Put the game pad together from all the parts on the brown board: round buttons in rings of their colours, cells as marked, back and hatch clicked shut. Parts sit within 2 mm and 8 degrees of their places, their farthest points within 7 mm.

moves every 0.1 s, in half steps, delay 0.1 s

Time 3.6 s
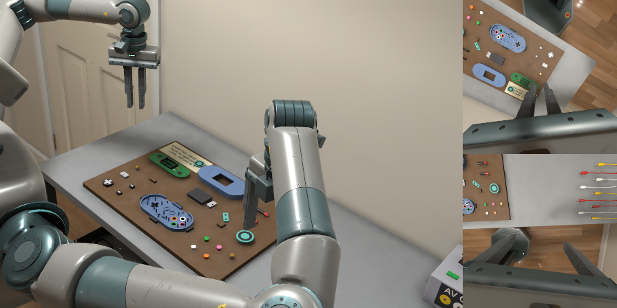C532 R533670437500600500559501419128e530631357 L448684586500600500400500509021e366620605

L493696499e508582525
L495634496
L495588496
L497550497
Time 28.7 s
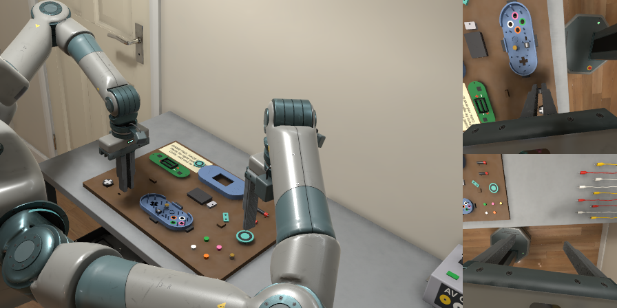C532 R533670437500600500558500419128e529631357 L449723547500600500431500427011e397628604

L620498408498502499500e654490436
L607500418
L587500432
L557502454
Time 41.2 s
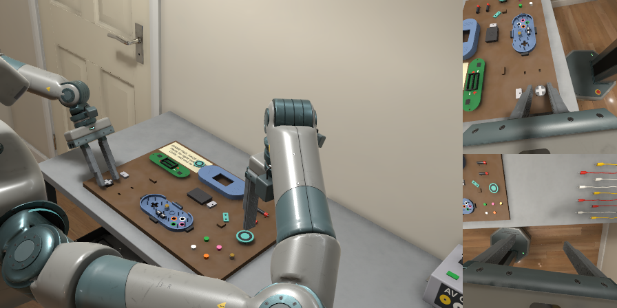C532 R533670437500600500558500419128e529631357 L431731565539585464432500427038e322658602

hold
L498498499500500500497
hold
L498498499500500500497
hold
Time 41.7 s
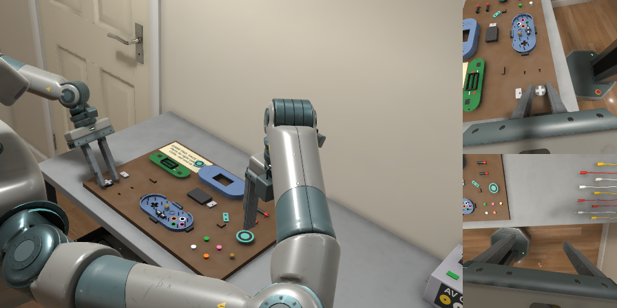C532 R533670437500600500558500419128e529631357 L431731565539585464432500427032e322658602

L498498499500500500497
hold
L498498499500500500497
hold
L500498500500500500497
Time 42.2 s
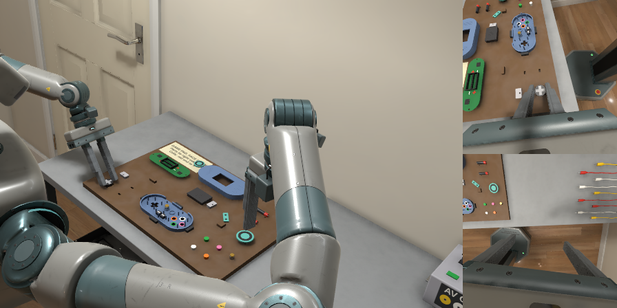C532 R533670437500600500558500419128e529631357 L430731565539585464432500427029e322658602

hold
L498498499500500500497
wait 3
L500494497
L500488497
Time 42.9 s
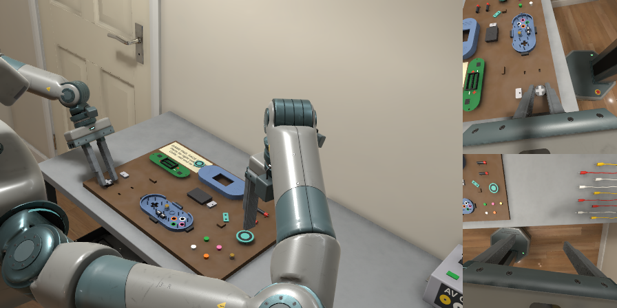C532 R533670437500600500558500419128e529631357 L430731565538585463432500427029e322658602

L501482498
L500476500
L503462497
L509452492
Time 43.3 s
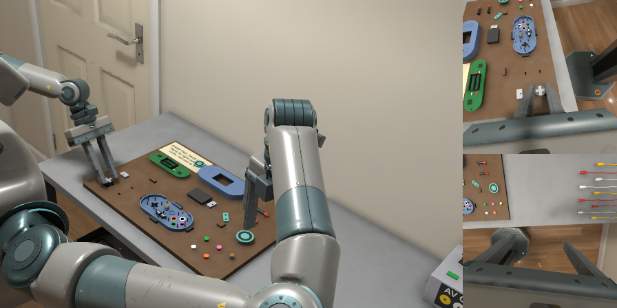C532 R533670437500600500558500419128e529631357 L431728565539585464432500427029e321658602

L528450479
L553460466e568466529
L585474446e614452542
L611484431e654442547
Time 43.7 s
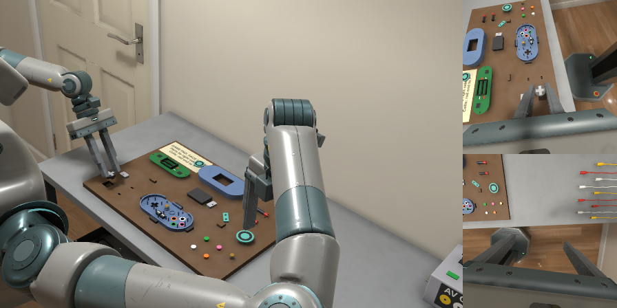C532 R533670437500600500558500419128e529631357 L436721562538585464432500427029e330653605

L627492419e681440543
L629496416e688446531
L616502422e669462520
L594506436e644474507
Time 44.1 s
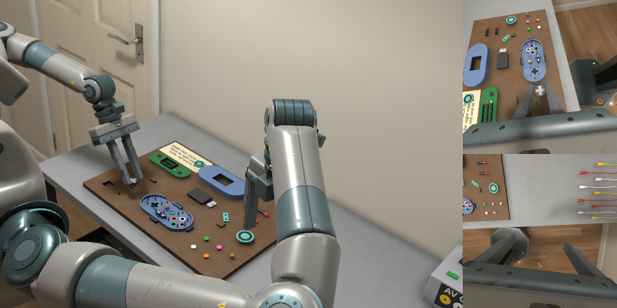C532 R533670437500600500558500419128e529631357 L453720551538585464431499427029e351646610

L563510457500500497500
L538512474
L518510489
L507508495
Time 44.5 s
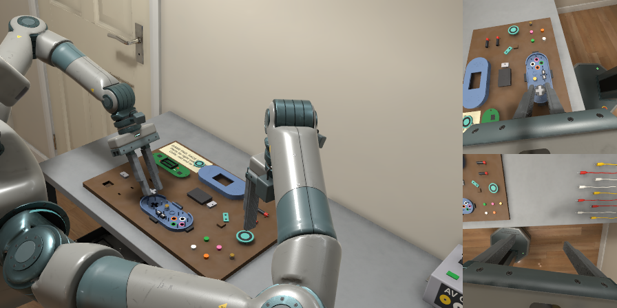C532 R533670437500600500558500419128e529631357 L466722543538585464431500427029e371642611

L501506498
hold
hold
hold
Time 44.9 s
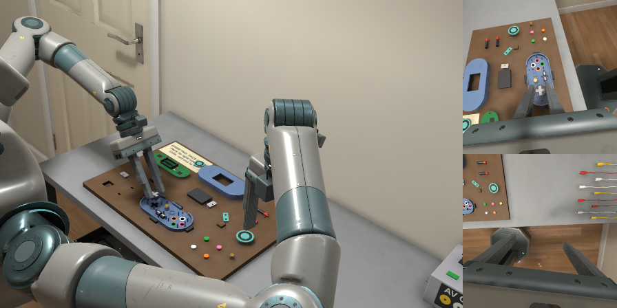C532 R533670437500600500558500419128e529631357 L467723543539585464431500427029e371643611

hold
L498506499
L498512499
L498518499
L497520500
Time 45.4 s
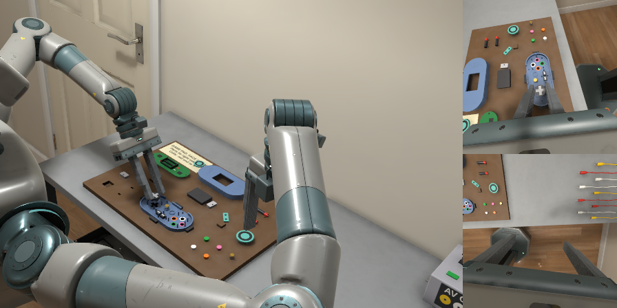C532 R533670437500600500558500419128e529631357 L467724542539585464431500427029e372643611

L497522500
L497522500
L498518499
L498512499
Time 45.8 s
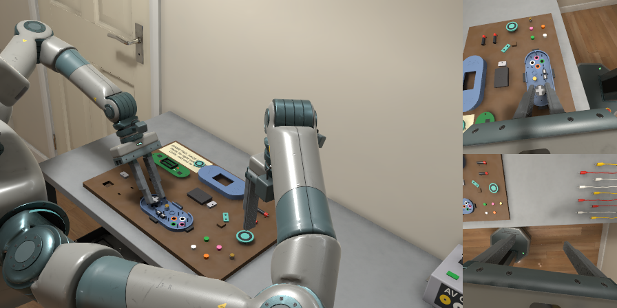C532 R533670437500600500558500419128e529631357 L467728543539585464431500427029e372646612

L498506499
hold
hold
hold
L497500500500500500504
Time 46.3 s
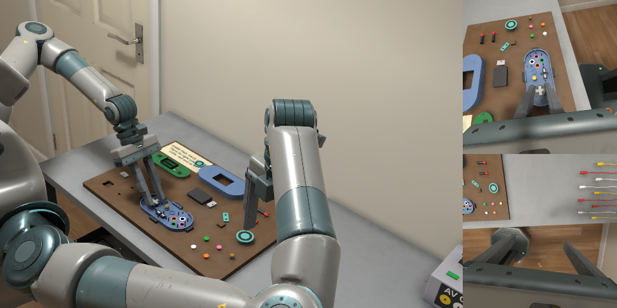C532 R533670437500600500558500419128e529631357 L467729543539585464431500427029e373647612

hold
hold
L498498499
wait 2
L498494499
L498488499
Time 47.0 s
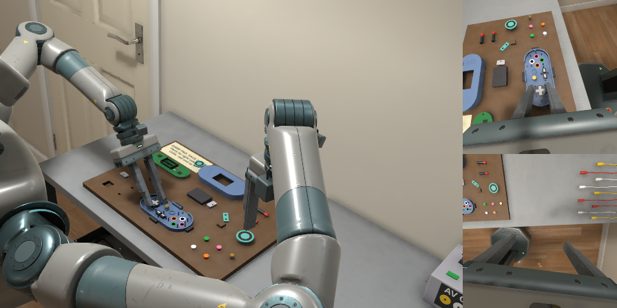C532 R533670437500600500558500419128e529631357 L467729543539585464431500427033e373647612

L498482499
L498478499
L501478496502500501500
L508478491503500503500
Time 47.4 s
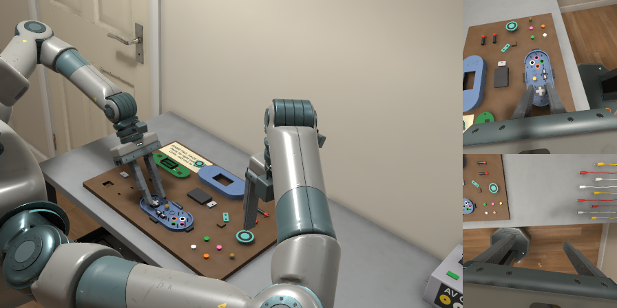C532 R533670437500600500558500419128e529631357 L467727542539585464431500427033e372646612

L526480475508500506500e566464490
L546484458512500513500e612454482
L573490433519500521500e672470468
L595494413526500528500e716502450
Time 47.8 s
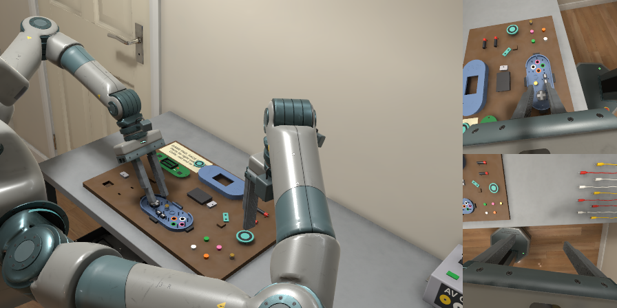C532 R533670437500600500558500419128e529631357 L470724540536587466431500427033e380641611

L612498396531500532500e750540421
L621498385532500533500e759558392
L621498382532500533500e746540365
L616498386531500532500e720508343
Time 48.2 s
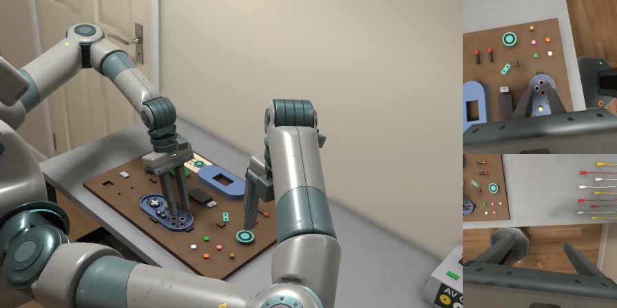C532 R533670437500600500558500419128e529631357 L487724525520596481431500427033e417643600

L600500401528500526500
L580504421523500522500
L553508448515500513500
L530512471509500508500
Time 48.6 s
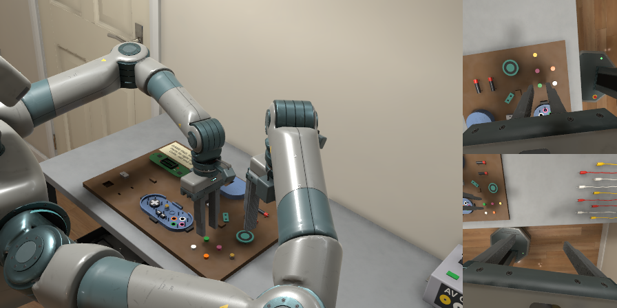C532 R533670436500600500558500419128e529631357 L505724508502600497431499427033e451644573

L513512488
L504510495
hold
L498502499
